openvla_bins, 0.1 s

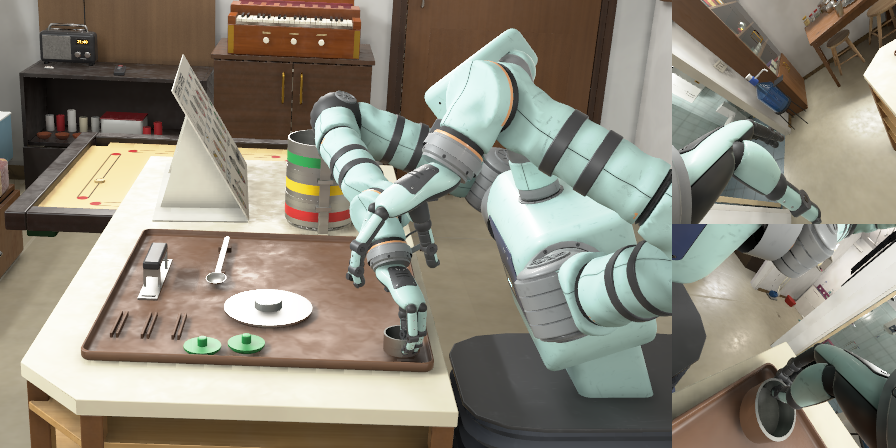R 104 174 1388, -2 97 24, 30 24 -92, 0, tips 13 37 104, 19 45 105, 5 45 105. L 62 45 1024, -5 95 32, 85 -13 51, 81, tips 13 10 103, 18 -89 104, 3 -90 105. Base. Camera 640, 5 -94 -33

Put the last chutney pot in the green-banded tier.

125 116 133 128 133 130 1 128 128 128 128 128 128 128 128 128 128 128 128 128 128 128 255 128 128 128 128 128 128 128 128 128 128 128 128
